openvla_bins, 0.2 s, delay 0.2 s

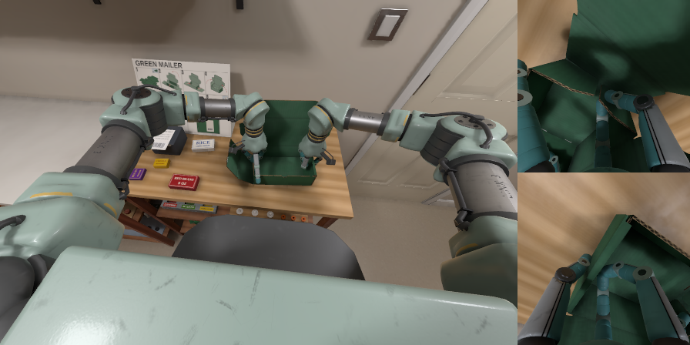R 190 -35 695, 0 55 84, -100 -1 1, 11, tips 0 -29 156, 6 1 138, -4 1 137. L -16 -49 702, 0 59 81, -92 -32 24, 66, tips 0 10 145, 92 -55 131, -3 -4 141. Base. Head 6 56. Camera 1457, 0 -55 -84

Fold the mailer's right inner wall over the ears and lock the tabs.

129 128 129 128 128 128 74 128 124 127 135 132 131 120 132 131 128 128 128 128 128 128 91 128 128 128 128 128 128 128 128 128 128 128 128 128 128
